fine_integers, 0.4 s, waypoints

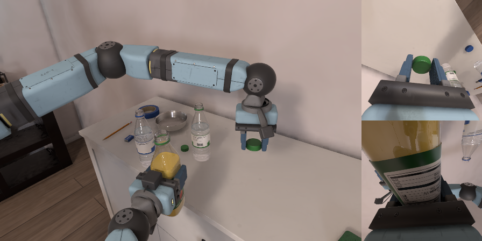R 525 301 159, 42 91 0, -91 42 0, 60. L 748 366 174, 0 0 -100, -96 27 0, 40. Camera 574 -153 538, -2 88 -47, 100 -3 -9
52512,30061,15906,-8834,13869,8814,5976,74827,36647,17385,-18955,25003,41,3962

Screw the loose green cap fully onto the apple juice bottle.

52457,30019,16065,-8835,13867,8809,5557,68426,34558,24983,-20705,23662,6,3471
